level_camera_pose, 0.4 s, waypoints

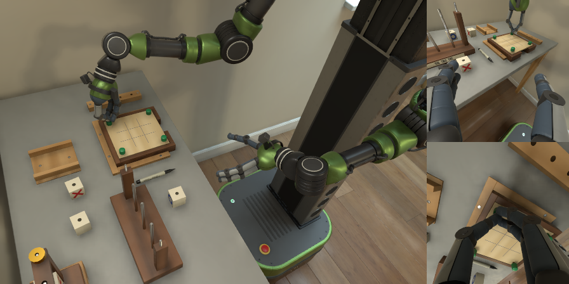R -243 762 729, -1 100 0, 46 1 89, 0, tips 0 -2 143, 12 6 146, -12 5 147. L 123 709 569, -91 37 19, 21 0 98, 126, tips 0 75 145, 12 -74 147, -12 -74 147. Base. Camera 1619, 9 75 65, 99 -11 0
R439690432499600500546501589000t500500500i500500500m500500500 L531677392409537519521500598126t500500500i500500500m500500500 B500500500

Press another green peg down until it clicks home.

R441687429500600500546500589000t500505498i500493497m500492497 L530678392409538519521500598126
